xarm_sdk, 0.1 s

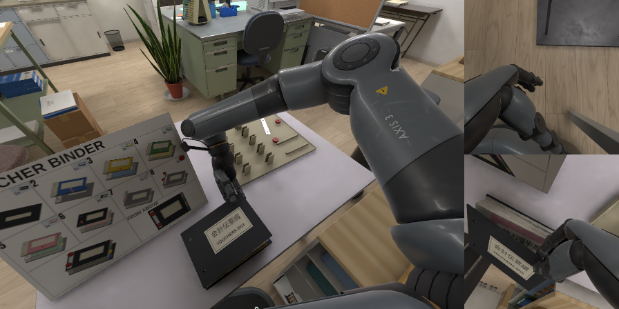R 365 -47 810, -96 -26 -9, 10 -5 -99, 0, tips 17 40 123, 24 54 124, 6 52 125, -13 50 120. L -86 325 323, 69 -11 -72, 56 -54 62, 96, tips 17 13 122, 29 -106 123, 6 -107 125, -18 -107 121. Base. Head -8 48. Camera 128 -11 1263, 66 -9 -74, -14 -99 0
right.set_servo_cartesian([364.6, -47.2, 809.9, -95.0, 4.2, 104.9])
right.set_gripper_position(0)
right.move_thumb(16.5, 39.6, 123.4)
right.move_index(24.1, 54.2, 124.1)
right.move_middle(5.6, 52.0, 124.9)
right.move_ring(-12.8, 49.9, 120.1)
left.set_servo_cartesian([-86.2, 325.4, 322.7, 139.0, -18.2, 61.2])
left.set_gripper_position(850)
left.move_thumb(16.9, 12.7, 121.9)
left.move_index(29.1, -106.0, 123.5)
left.move_middle(5.6, -106.9, 124.6)
left.move_ring(-18.0, -107.0, 121.0)
base.move(0.0, 0.0, 0.0)
head.move(-8.0, 47.9)

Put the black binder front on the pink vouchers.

right.set_servo_cartesian([364.7, -47.1, 808.8, -95.0, 4.2, 104.9])
right.move_thumb(20.2, 68.5, 109.4)
right.move_index(23.2, 39.1, 117.2)
right.move_middle(5.6, 45.8, 122.0)
right.move_ring(-12.8, 47.0, 118.8)
left.set_servo_cartesian([-86.0, 325.3, 322.6, 139.0, -18.2, 61.2])
left.move_thumb(16.8, 12.6, 122.0)
left.move_index(29.1, -105.9, 123.5)
head.move(-7.9, 47.9)
